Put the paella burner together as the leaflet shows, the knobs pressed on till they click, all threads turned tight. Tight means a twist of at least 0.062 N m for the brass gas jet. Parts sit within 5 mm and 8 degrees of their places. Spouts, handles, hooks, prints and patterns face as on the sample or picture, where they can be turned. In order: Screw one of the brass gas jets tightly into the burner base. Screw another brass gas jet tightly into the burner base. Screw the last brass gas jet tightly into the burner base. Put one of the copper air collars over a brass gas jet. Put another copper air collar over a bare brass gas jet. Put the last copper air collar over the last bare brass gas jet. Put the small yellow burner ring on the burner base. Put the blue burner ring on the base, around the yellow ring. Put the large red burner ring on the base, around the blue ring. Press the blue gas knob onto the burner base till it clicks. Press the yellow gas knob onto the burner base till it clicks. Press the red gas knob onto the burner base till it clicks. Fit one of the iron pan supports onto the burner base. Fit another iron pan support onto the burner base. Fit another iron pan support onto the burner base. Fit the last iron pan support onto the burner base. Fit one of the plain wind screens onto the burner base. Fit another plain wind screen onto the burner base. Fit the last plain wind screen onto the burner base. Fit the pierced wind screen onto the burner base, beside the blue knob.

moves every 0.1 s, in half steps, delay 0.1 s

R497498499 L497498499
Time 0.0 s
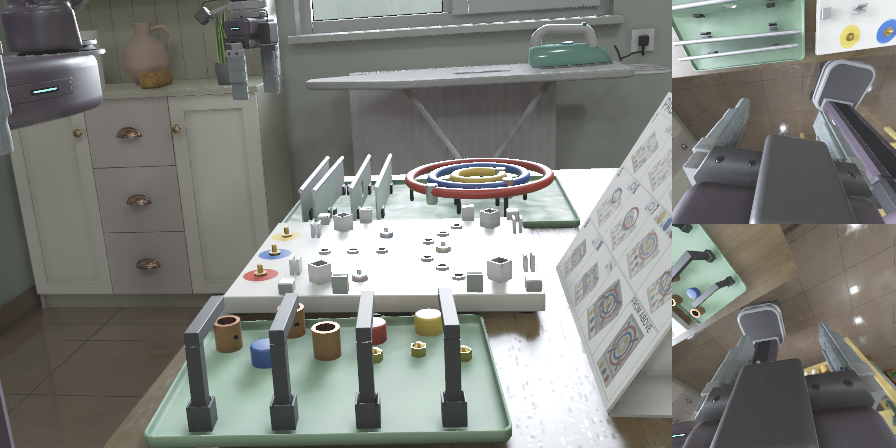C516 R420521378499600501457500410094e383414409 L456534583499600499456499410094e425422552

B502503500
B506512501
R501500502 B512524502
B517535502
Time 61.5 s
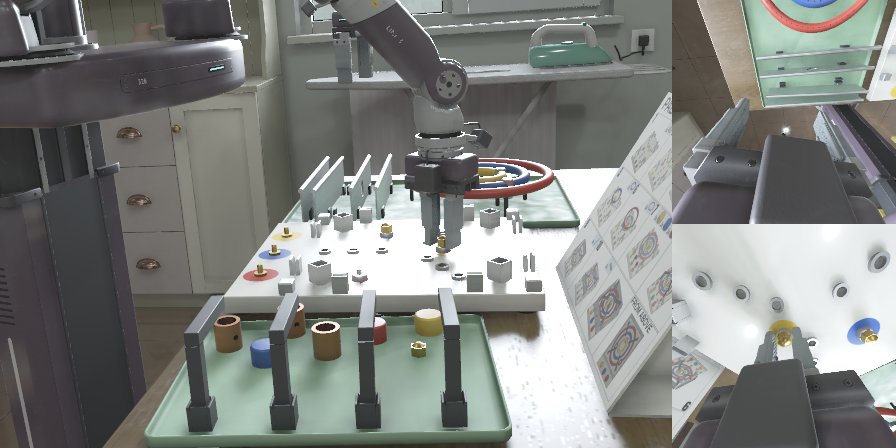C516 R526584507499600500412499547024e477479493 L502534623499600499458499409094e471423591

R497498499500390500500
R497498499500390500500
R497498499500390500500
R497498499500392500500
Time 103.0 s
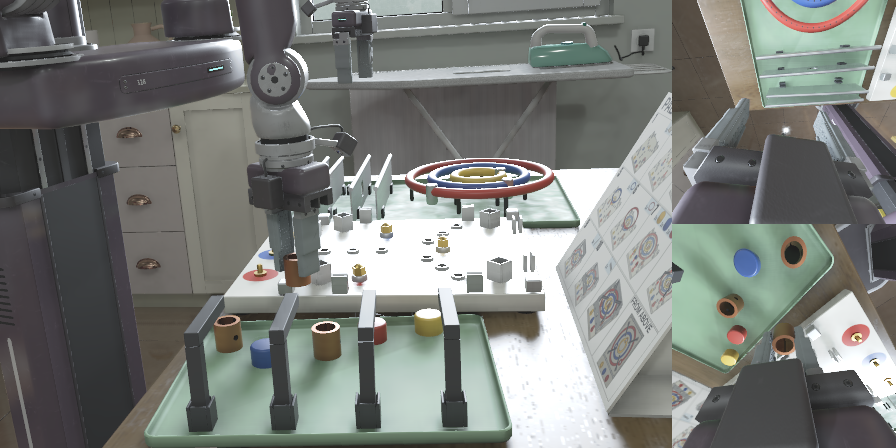C516 R478573468500600499421501561030e461448469 L501534623499600499458499409094e471423591

R542490591500464500500
R542496591502464499500
R542496589502464499500
R541494592502464499500
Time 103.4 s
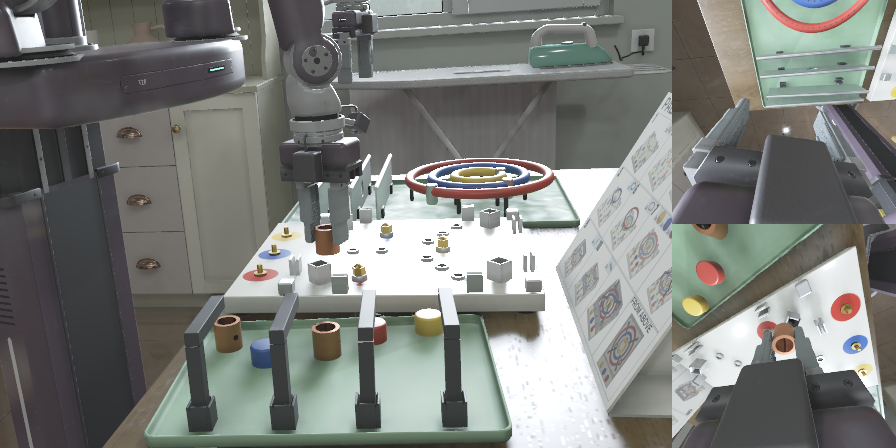C516 R487571487500600498407501538030e463449483 L502534623499600499458499409094e471423591

R541494592502464499500
R542496591502464499500
R542496591502464499500
R542496589502462499500
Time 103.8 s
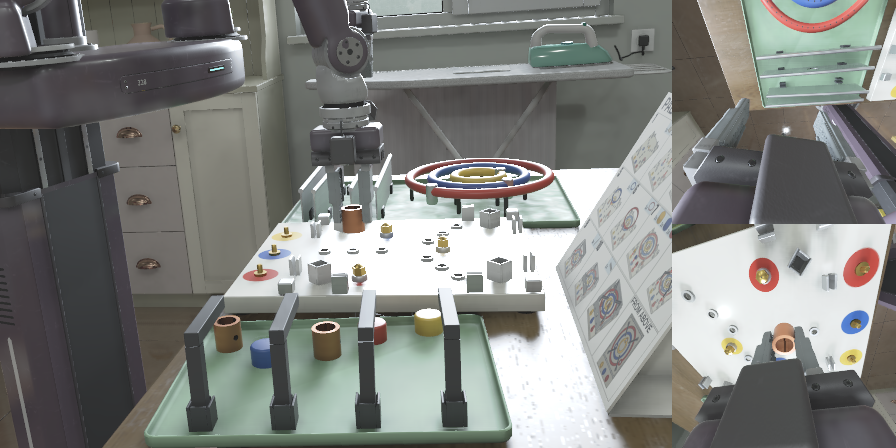C516 R496571507500600498401500512030e464452495 L502534623499600499458499409094e471423591

R542498589502462499500
R539504584503466501500
R534512575503472501500
R524520551502480499500
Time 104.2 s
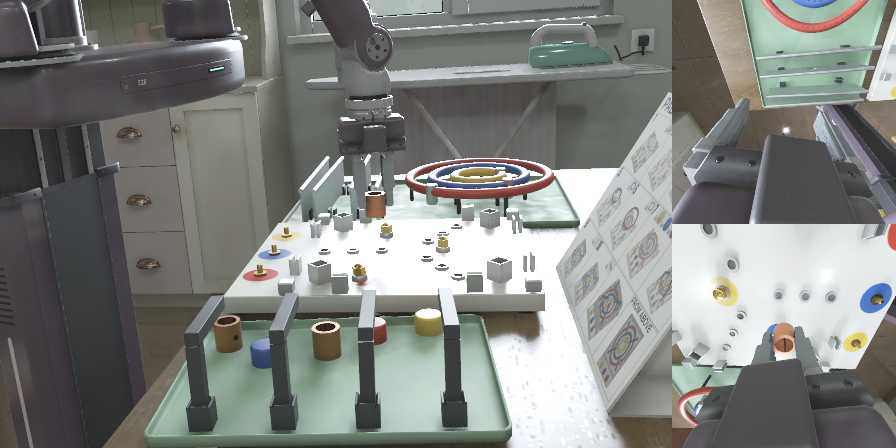C516 R505572525499600499401499486030e466461505 L502534623499600499458499409094e471422591

R514522527502488499500
R504514512502494499500
R499504503
hold
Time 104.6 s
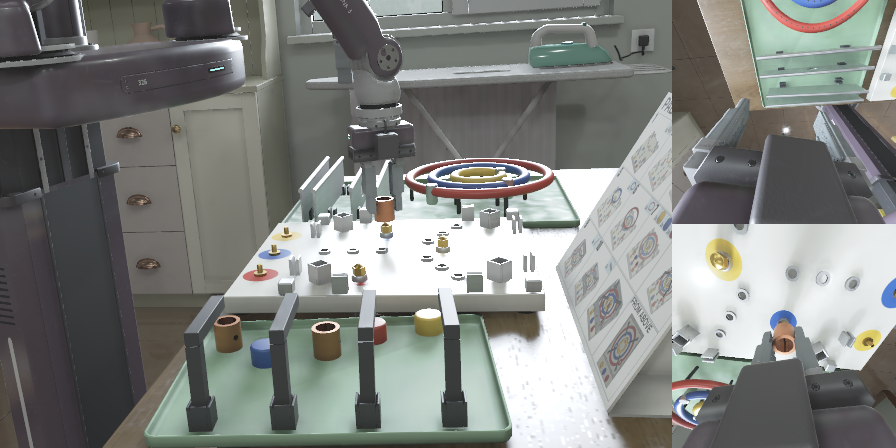C516 R507576529500600500402500481030e467465507 L502534623499600499458499409094e471422591

hold
R499500498
R500504496500498500500
R500512496
R499518498
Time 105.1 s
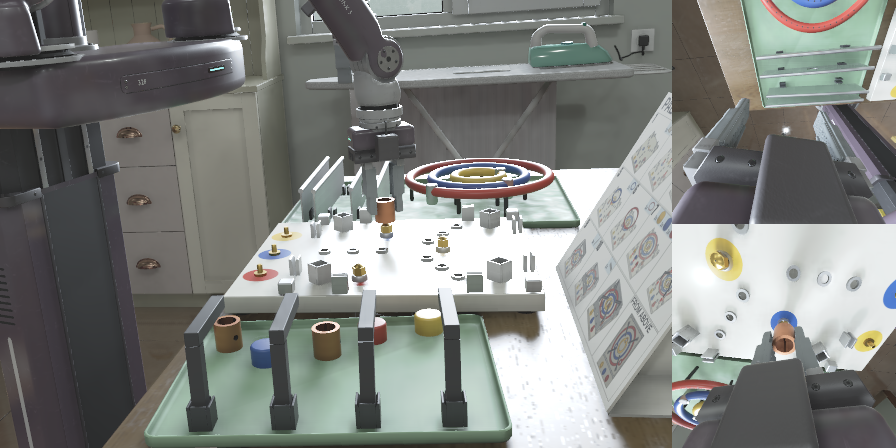C516 R507577528500600500402500480030e467467507 L502534623499600499458499409094e471422591

R497520499
R497518499
R497514499
R500510500
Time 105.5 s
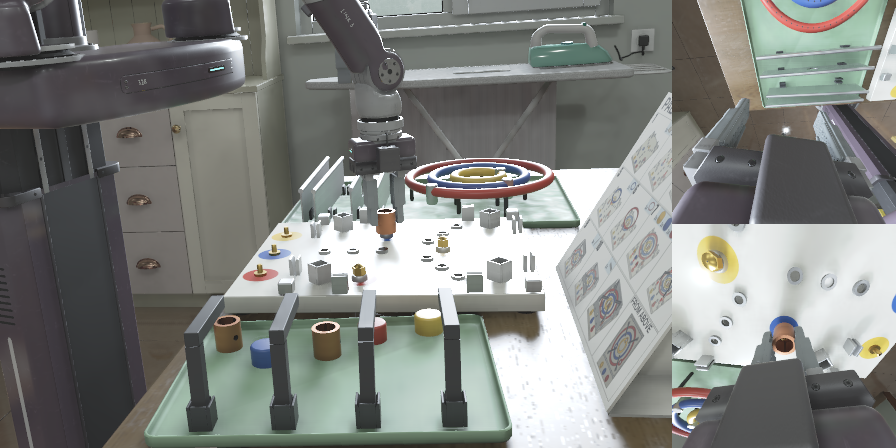C516 R507581528500600500402500480030e468471507 L502534623499600499458499409094e471422591

hold
hold
hold
R497500499500500500520
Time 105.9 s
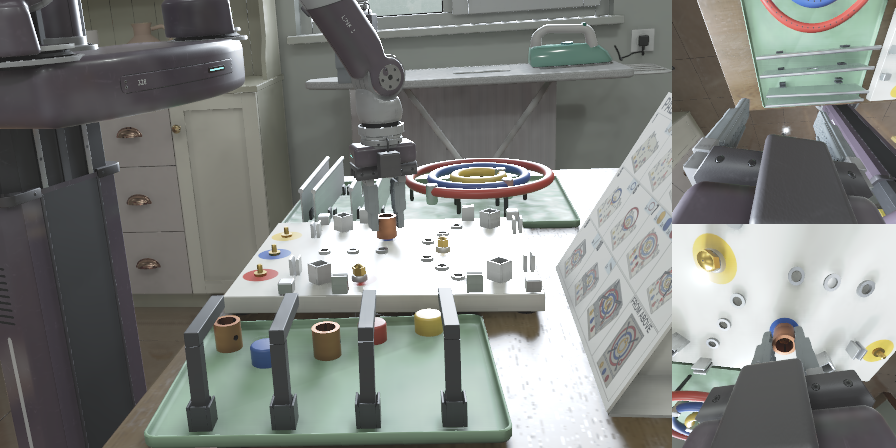C516 R507582528500600500402500480030e468471507 L502534623499600499458499409094e471422591

hold
hold
hold
R499488498
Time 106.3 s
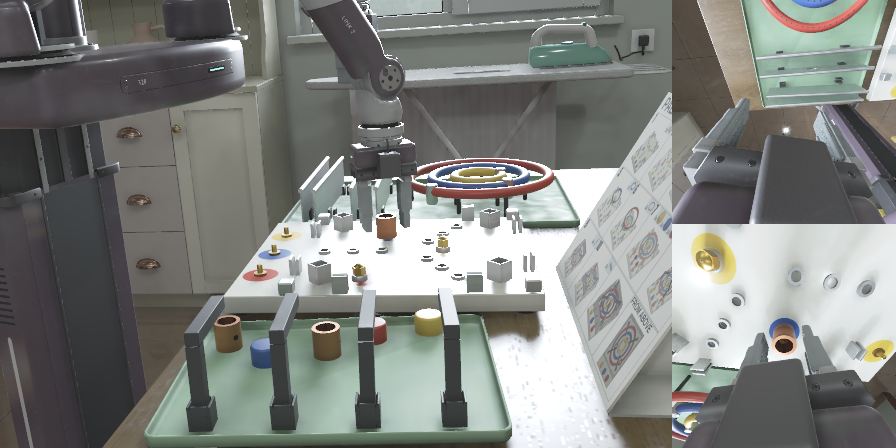C516 R507583528500600500402499480050e468472507 L502534623499600499458499409094e471422591

R499474498
R494454492
R484434481500498500500
R472432463500494500500
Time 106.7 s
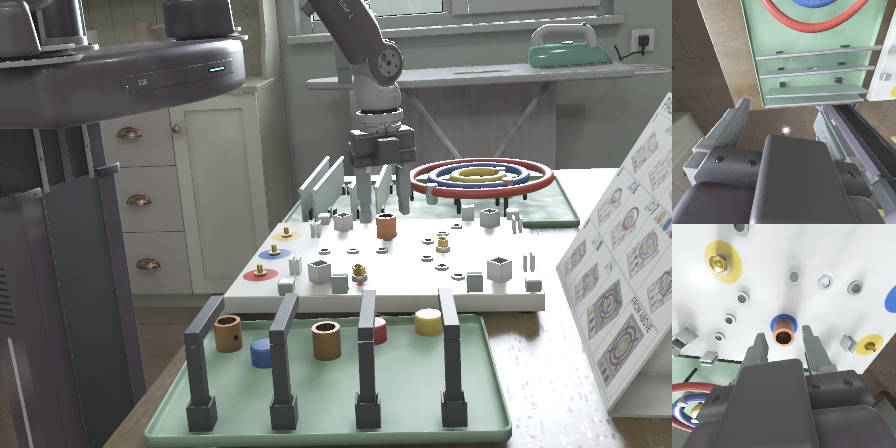C516 R506573527500600500402500479050e466462506 L502534623499600499458499409094e471422591

R457446439499492498500
R446470422500490500500
R440492414498488501500
R439508412498488501496
